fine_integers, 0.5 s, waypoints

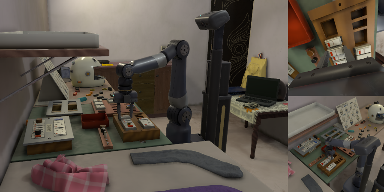R 394 124 50, 0 0 -100, -100 -3 0, 47. Base. Camera 614 1330 462, -24 -94 -25, -97 25 1
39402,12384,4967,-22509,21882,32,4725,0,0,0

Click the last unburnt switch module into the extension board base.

39159,12240,1967,-22647,21762,39,3825,34,-16,3
